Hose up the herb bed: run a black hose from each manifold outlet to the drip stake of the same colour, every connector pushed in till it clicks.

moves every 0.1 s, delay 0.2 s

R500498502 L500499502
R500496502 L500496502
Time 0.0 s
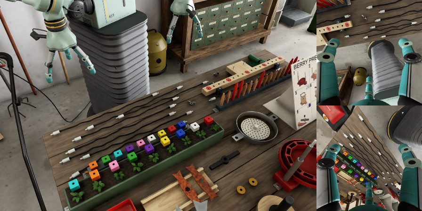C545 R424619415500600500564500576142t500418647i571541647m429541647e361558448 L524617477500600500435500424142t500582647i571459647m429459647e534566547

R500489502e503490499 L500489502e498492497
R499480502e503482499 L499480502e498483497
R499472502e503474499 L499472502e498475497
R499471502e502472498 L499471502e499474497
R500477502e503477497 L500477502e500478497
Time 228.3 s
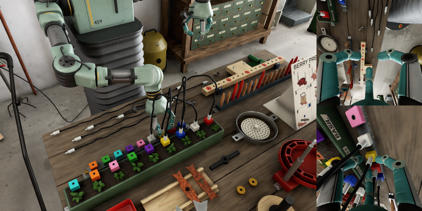C545 R505682402518596478534515593036t500474647i521512647m476514647e424615409 L542619472500600500409500541041t500529632i525486633m475486633e569570537

R483475519m500501500
R480476522m502500500
R478476524t500501500m502499500
R478475525
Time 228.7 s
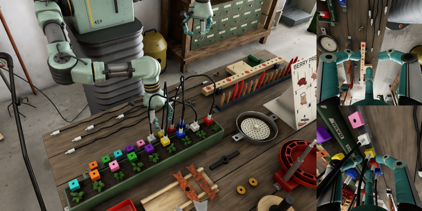C545 R502676405518596478534515593039t500472646i523513647m475514646e422612408 L542619472500600500409500541041t500529632i525486633m475486633e569570537

R477474526
R476472527t500500501
R475471527
R474470528
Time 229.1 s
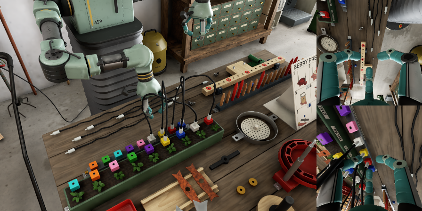C545 R495668414518596478534515593037t500473646i523514647m477514646e417606405 L542619472500600500409500541041t500529632i525486633m475486633e569570537

R474470527
R473472524
R470475514500498500500
R466479504501497501500
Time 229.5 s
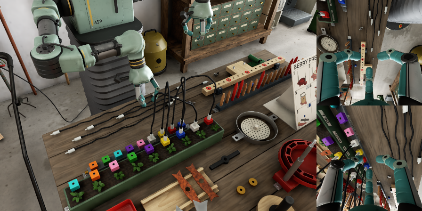C545 R487659422518596478534515593038t500473647i523514647m477514646e413600403 L542619472500600500409500541041t500529632i525486633m475486633e569570537

R462481493501495501500
R460483487501494501500 L497499500t500495500i496502500m504502500
R459484484500494501500 L494500498500501500500t500494500m505503500
R458484483500493501500 L488503494500503500500i495503500
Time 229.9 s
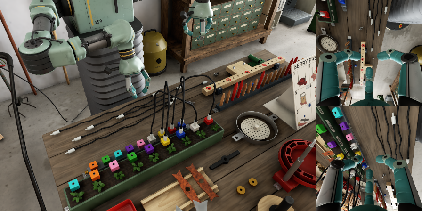C545 R477652423518596479531515594038t500473647i523514647m477514646e403596400 L542619472500600500409500541041t500529632i525486633m475486633e569570537

R458485483500493501500 L475508484500506500500t500497500i495503500m505503500
R458485483500493501500 L462514474500509499500t500498500i495503500m504503500
R458485483500494501500 L450519466500512499500t500497500
R458485482500494501500 L444522461499513500500t500497500
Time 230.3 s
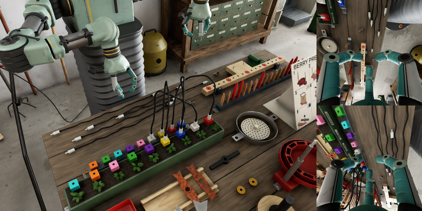C545 R464648418519596480524515596038t500473647i523514647m477514646e388592399 L538621470500600500410500544028t500523632i519489633m481489633e568570531

R458485482500494501500 L441523460499514500500t500499499i497502498m503502498e481513433
R458484483500493500500 L441523460499514501500t500499500i500500499m501500500e477515433
R458484484500493501500 L441523461500514500500i501500500e473514434
R458484484500493501500 L442522460500514500500i501499501e468514435
